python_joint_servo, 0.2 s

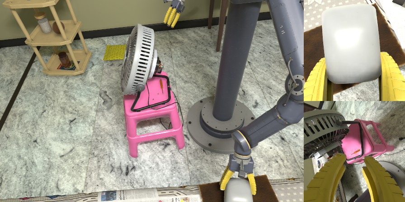R joints -25 49 -9 123 66 -46 -110, 365 -296 758, 50 50 -70, -37 -61 -70, 41. L joints -16 66 -53 80 15 -51 -20, 147 730 546, 12 53 -84, 98 -21 0, 99. Camera 424 1111 1589, 6 -67 -74, -100 2 -10
right.servo_j([-0.439, 0.852, -0.164, 2.148, 1.145, -0.809, -1.928])
right.gripper.move(0.041)
left.servo_j([-0.276, 1.144, -0.923, 1.399, 0.263, -0.891, -0.350])
left.gripper.move(0.099)

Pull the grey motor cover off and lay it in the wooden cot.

right.gripper.move(0.040)
left.servo_j([-0.276, 1.144, -0.924, 1.397, 0.263, -0.890, -0.351])
left.gripper.move(0.110)
